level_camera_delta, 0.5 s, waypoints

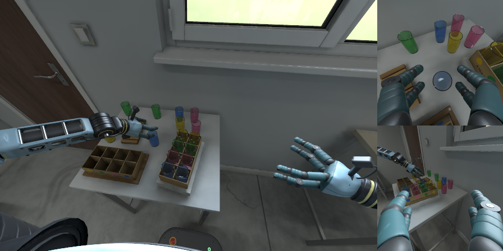R 297 367 196, -69 22 69, 71 2 70, 112, tips 19 -66 131, 19 66 131, -19 66 131, -19 -66 131. L -192 497 422, 41 71 56, 81 0 -59, 61, tips 19 39 131, 19 -39 131, -19 -39 131, -19 39 131. Base. Camera 631, 0 75 66, 100 0 0

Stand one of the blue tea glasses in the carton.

R500500499500500500500 L514509508501504500501t500500500i500500500m500500500r500500500 B500500500
